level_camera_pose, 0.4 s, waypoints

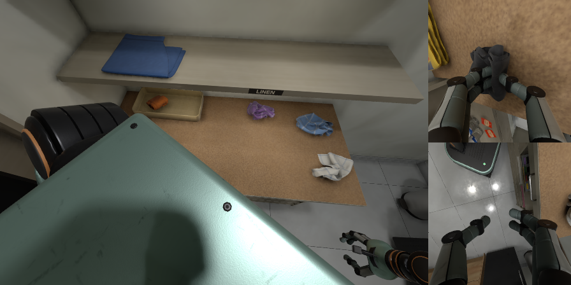R 448 646 -62, -5 99 9, 27 -7 96, 32, tips 0 -25 145, 12 24 147, -12 24 146. L -241 808 291, -47 86 18, 81 51 -31, 7, tips 0 6 143, 12 -18 147, -12 -17 147. Base. Head 40 62. Camera 1633, 0 88 47, 100 0 0
R612662235495599509527493596032t500500500i500500500m500500500 L440702323453586518581551469007t500500500i500500500m500500500 B500500500 E500500

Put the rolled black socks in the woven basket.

R612662235495599509527493596050t500491500i500509500m500509500 L439701323451585519579553469000t500480488i500522491m500522491 B500500499 E496500
